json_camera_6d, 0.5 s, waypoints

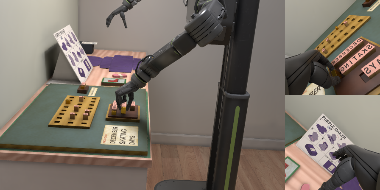R -140 -378 1983, -6 95 30, -100 -5 -2, 81, tips 13 -10 103, 18 89 104, 3 90 105, -11 90 102, -24 88 86. L -75 50 1425, -6 95 31, 100 6 2, 7, tips 13 -25 104, 13 -51 106, 6 -38 52, -9 -36 47, -18 -35 43. Base. Camera 1343, 6 -95 -30
{"right": {"position": [-0.140, -0.378, 1.983], "rotation": [0.005, 0.301, -0.954, -0.998, -0.053, -0.022], "gripper": 0.081, "thumb": [0.013, -0.010, 0.103], "index": [0.018, 0.089, 0.104], "middle": [0.003, 0.090, 0.105], "ring": [-0.011, 0.090, 0.102], "little": [-0.024, 0.088, 0.086]}, "left": {"position": [-0.075, 0.050, 1.425], "rotation": [0.001, -0.306, 0.952, 0.998, 0.057, 0.017], "gripper": 0.007, "thumb": [0.013, -0.025, 0.104], "index": [0.013, -0.051, 0.106], "middle": [0.006, -0.038, 0.052], "ring": [-0.009, -0.036, 0.047], "little": [-0.018, -0.035, 0.043]}, "base": [0.000, 0.000, 0.000]}

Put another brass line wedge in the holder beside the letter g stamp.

{"right": {"position": [-0.140, -0.378, 1.984], "rotation": [0.005, 0.299, -0.954, -0.998, -0.053, -0.022], "gripper": 0.081, "thumb": [0.013, -0.010, 0.103], "index": [0.018, 0.089, 0.104], "middle": [0.003, 0.090, 0.105], "ring": [-0.011, 0.090, 0.102], "little": [-0.024, 0.088, 0.086]}, "left": {"position": [-0.075, 0.051, 1.431], "rotation": [0.010, -0.297, 0.955, 0.998, 0.060, 0.008], "gripper": 0.000, "thumb": [0.014, -0.038, 0.101], "index": [0.015, -0.039, 0.101], "middle": [0.006, -0.038, 0.053], "ring": [-0.009, -0.035, 0.048], "little": [-0.018, -0.034, 0.044]}, "base": [0.000, 0.000, 0.000]}
